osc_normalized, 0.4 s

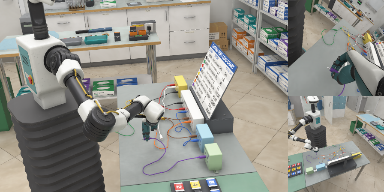R 301 -309 87, -7 4 -100, 47 88 0, 7, tips 15 36 124, 23 58 125, 6 58 124, -10 43 56, -22 42 51. Base. Camera -437 -1435 969, 49 75 -44, 82 -57 -6

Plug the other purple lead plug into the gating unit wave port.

[-0.001, 0.002, 0.001, 0.000, 0.000, 0.000, 1.00, 0.000, 0.000, 0.000, 0.000, 0.000, 0.000, 0.000, 0.000, 0.000, 0.000, 0.000, 0.000, 0.000, 0.000, 0.000, 0.022, 0.019, -0.270]
